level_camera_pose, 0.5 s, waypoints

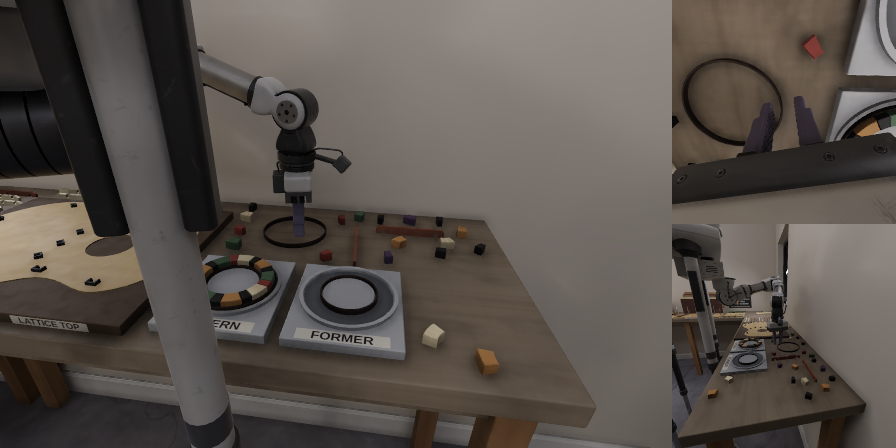R -67 308 621, 0 100 0, 12 0 -99, 24. Base. Camera 1220, 1 44 90, 100 -2 0
R483577405500600500512500401024 B500500500

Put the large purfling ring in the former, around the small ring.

R482581407500600501512501401014
